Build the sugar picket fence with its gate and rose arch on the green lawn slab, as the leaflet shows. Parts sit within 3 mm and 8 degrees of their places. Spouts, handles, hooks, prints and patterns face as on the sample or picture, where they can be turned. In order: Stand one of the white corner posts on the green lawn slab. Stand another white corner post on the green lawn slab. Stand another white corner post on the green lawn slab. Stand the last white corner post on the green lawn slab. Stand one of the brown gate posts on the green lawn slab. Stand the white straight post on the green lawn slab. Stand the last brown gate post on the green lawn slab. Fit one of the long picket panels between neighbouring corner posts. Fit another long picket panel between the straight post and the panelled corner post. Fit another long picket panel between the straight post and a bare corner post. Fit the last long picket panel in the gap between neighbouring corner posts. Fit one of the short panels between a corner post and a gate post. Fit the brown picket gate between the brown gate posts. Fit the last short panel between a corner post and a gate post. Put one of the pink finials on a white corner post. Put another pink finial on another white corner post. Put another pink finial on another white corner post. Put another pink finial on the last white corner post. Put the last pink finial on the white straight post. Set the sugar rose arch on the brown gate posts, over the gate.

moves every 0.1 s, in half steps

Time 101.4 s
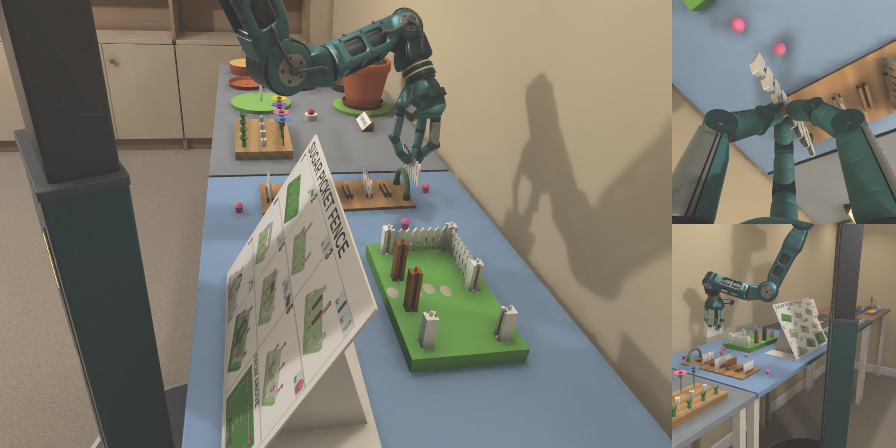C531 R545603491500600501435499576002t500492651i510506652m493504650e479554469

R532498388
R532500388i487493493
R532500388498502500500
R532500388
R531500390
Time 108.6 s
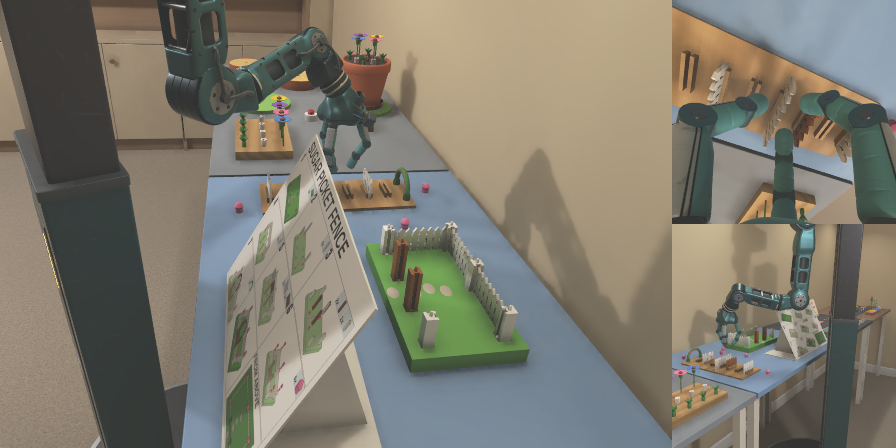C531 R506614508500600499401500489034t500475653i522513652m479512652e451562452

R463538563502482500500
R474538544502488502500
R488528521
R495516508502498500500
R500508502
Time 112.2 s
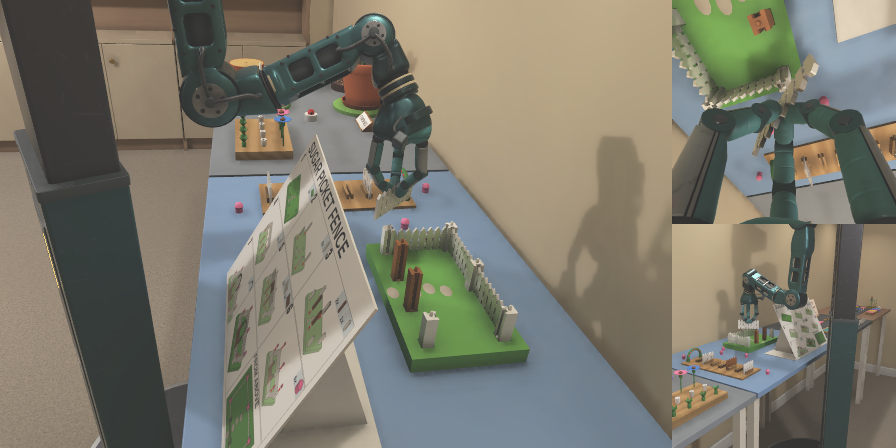C531 R531599448499600502425499566002t500488653i507504650m493504651e454562451

R549502390496542500500t500512494i492495495m510494494
R549500390496542500500
R549500390498542500500
R551500390498542500500
R551502392498542500500
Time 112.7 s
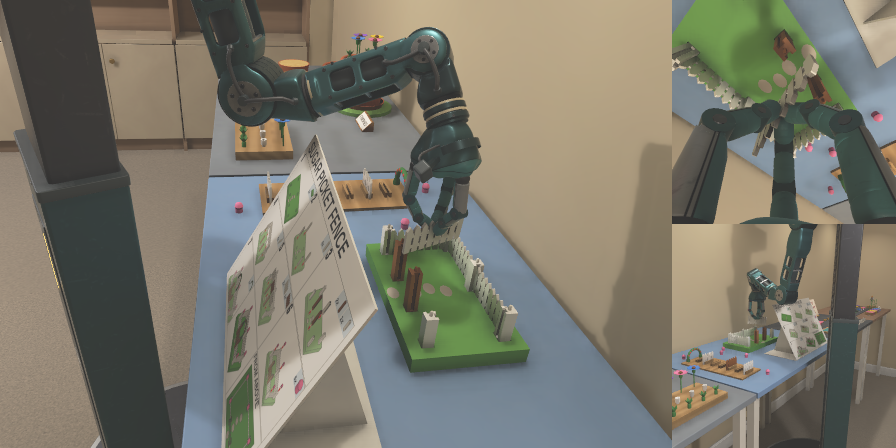C531 R544599419499600501454499589002t500488653i507504650m493504651e471559447

R549504394498540500500
R542512403498536500500
R535520417498532498500
R525526440498524498500
R517528461498516500500
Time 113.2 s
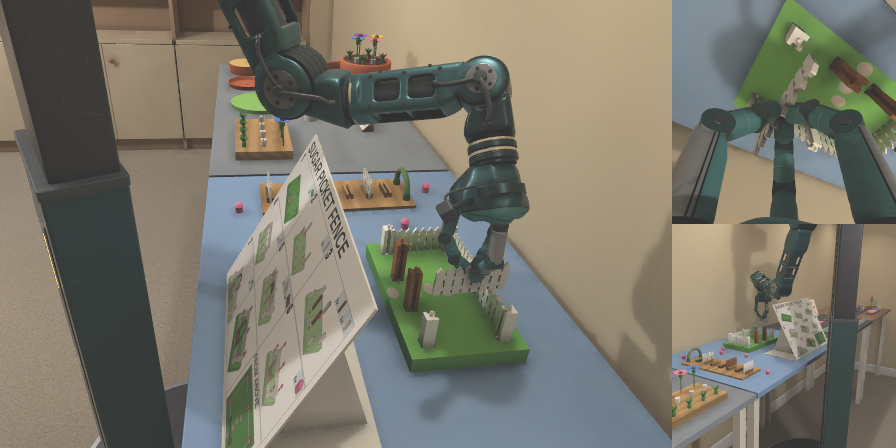C531 R553604398500600501481499598002t500488653i507504650m493504651e487552437

R510522481498508500500
R505514492
hold
hold
R500500502
hold
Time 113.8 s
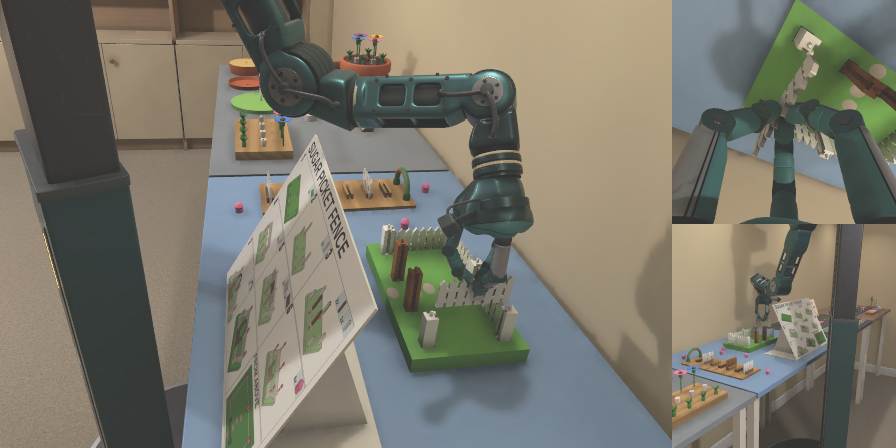C531 R554606396500600500483500599002t500488653i507504650m493504651e489551436

R500502500498500500500
R502506502492500503500
R502512504485498507500
R504512502488498505500
R502510502492500503500
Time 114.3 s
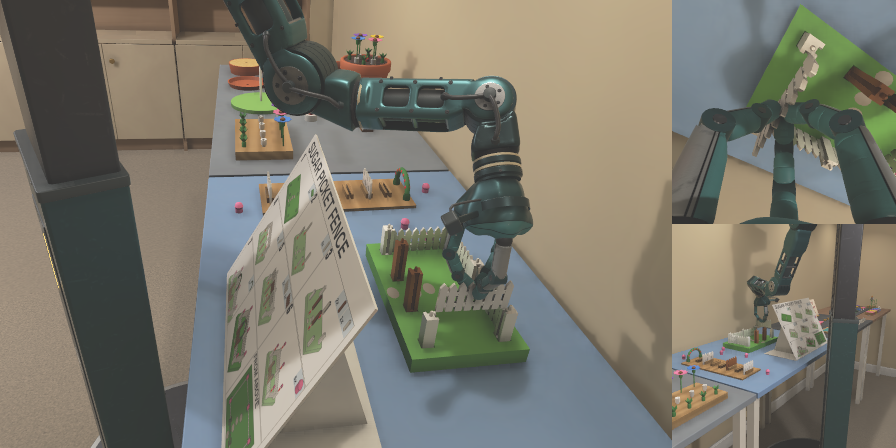C531 R554609396497600492482507598002t500488653i507504650m493504651e490551437

R500506500
R500506500
R502504500
R502504500
R502506500i493495495
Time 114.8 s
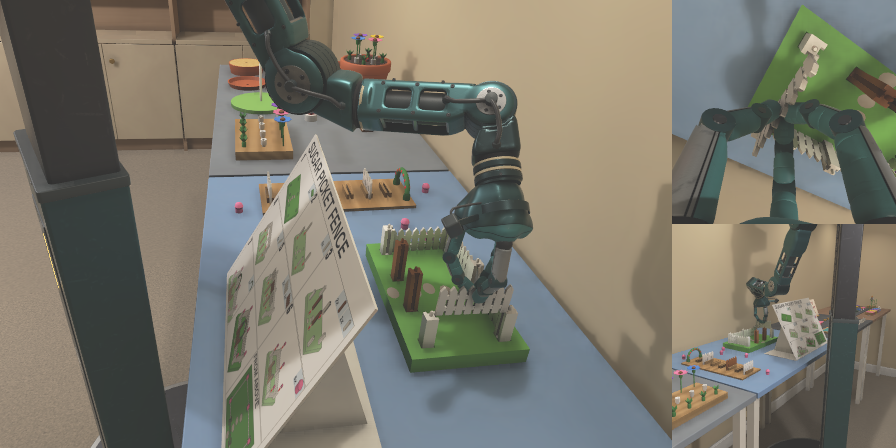C531 R554610396496600491483508598002t500488653i507504650m493504651e491550438

R500510500500500498500
R498516500501500494500
R496524500501500494500i493495495m510493493
R496530500500500496500i492494495m510493493
R498534500i492494495m510493493
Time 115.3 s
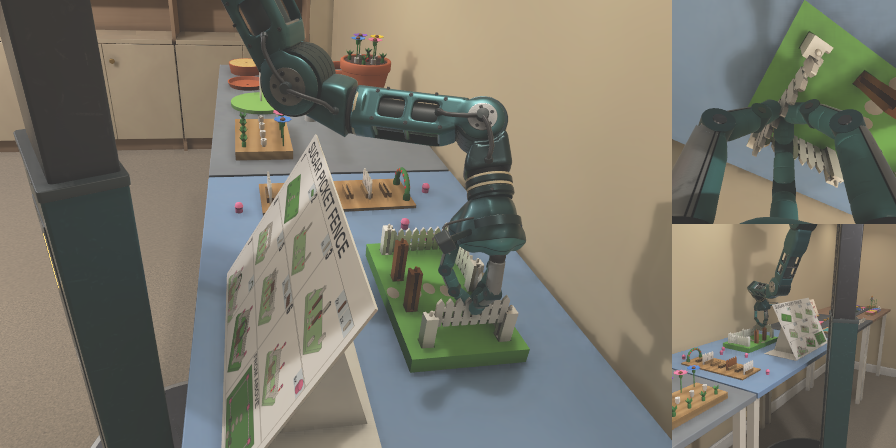C531 R554616396499600492483508598002t500488653i507504650m493504651e489551438

R500532500
R502528500
R500522500i492494495m510493493
R500518500i492494495m510493493
R500512500i492494495m510493493
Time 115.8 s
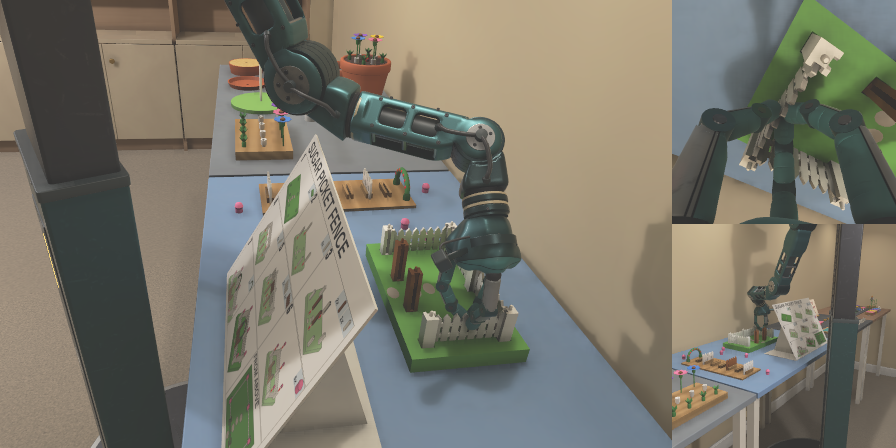C531 R554622396499600492483508598002t500488653i507504650m493504651e490550437

R500508500i493494495m510493493
Ri493494495m510493493
Ri493494495m510493493
Ri492494495m510493493
Rt500513494i492494495m510493493
Rt500510496i494495497m508495495
R500502502t500503499i498498499m503498499
Rt500499500i501500500m499500500
R500502502i501501500m499501500
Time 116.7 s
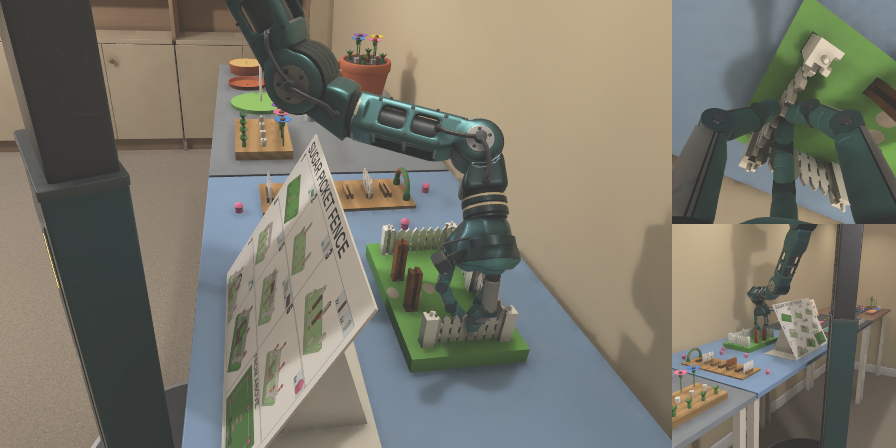C531 R554623396500600491483508598003t500487653i508504650m493504651e491550437

Rt500498499i502501499m498501499
R500498500t500498499i502501500m498501500
R500492500t500495499i506504500m493504500
R498478498t500489500i512507502m488507502
R494462496m488507501
